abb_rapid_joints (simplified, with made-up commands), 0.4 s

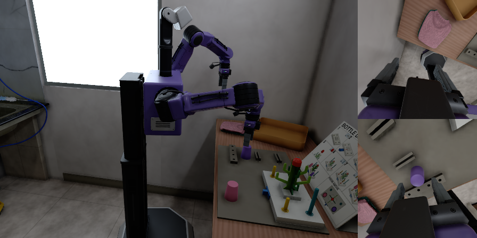R joints 108 21 63 95 -50 -82 122, 489 -46 107, 0 0 -100, -52 -85 0, 72. L joints 159 -15 -38 108 49 -79 -23, 428 402 291, 0 0 -100, 0 -100 0, 94. Torso joints 756. Base. Camera 71 -1102 639, 4 93 -37, 100 -3 3
T_ROB_R: MoveAbsJ [108.4,21.2,63.0,95.4,-50.3,-81.8,121.8], v10, fine, tool0;
T_ROB_R: g_MoveTo 72.1;
T_ROB_L: MoveAbsJ [159.0,-15.4,-38.3,107.8,49.4,-78.8,-22.8], v10, fine, tool0;
T_ROB_L: g_MoveTo 94.0;
Set_torso [756.1];
Set_base [0.0,0.0,0.0];

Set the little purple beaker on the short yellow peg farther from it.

T_ROB_R: MoveAbsJ [105.2,20.0,61.0,94.3,-54.3,-77.8,120.9], v60, fine, tool0;
T_ROB_R: g_MoveTo 67.6;
T_ROB_L: MoveAbsJ [159.0,-15.4,-38.3,107.7,49.4,-78.8,-22.7], v10, fine, tool0;
